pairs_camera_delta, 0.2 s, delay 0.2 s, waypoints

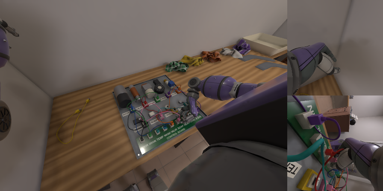R 212 138 561, -71 63 31, 36 70 -61, 10, tips 15 29 125, 15 65 125, 6 43 74, -10 40 66. L -514 -233 360, -16 -3 99, 97 -18 16, 13, tips 15 -27 125, 15 -66 125, 6 -43 74, -10 -40 66. Base. Head -28 50. Camera 1409, 0 -64 -77

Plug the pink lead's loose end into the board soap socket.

R: position x=-2 y=-12 z=-14 rotation rx=+0.0 ry=-2.8 rz=-3.3 grip=-1 thumb thumb_x=+0 thumb_y=+0 thumb_z=+0 index index_x=+0 index_y=-1 index_z=+0 middle middle_x=+0 middle_y=+0 middle_z=+1 ring ring_x=+0 ring_y=+0 ring_z=+0 | L: position x=+0 y=+0 z=+0 rotation rx=-0.2 ry=+0.1 rz=-0.1 grip=+1 thumb thumb_x=+0 thumb_y=+0 thumb_z=+0 index index_x=+0 index_y=+0 index_z=+0 middle middle_x=+0 middle_y=+0 middle_z=+0 ring ring_x=+0 ring_y=+0 ring_z=+0 | base forward=+0 left=+0 turn_left=+0.0
